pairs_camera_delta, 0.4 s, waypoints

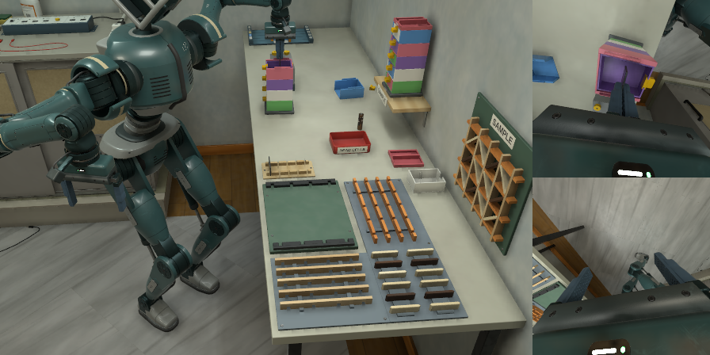R -386 57 1144, 2 81 59, -98 -9 15, 110. L 51 -460 1885, 1 76 65, -100 2 -2, 2. Base. Camera 960, -1 -81 -59

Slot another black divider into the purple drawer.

L: position x=+1 y=+3 z=-1 grip=-2 | base forward=+0 left=+0 turn_left=+0.0
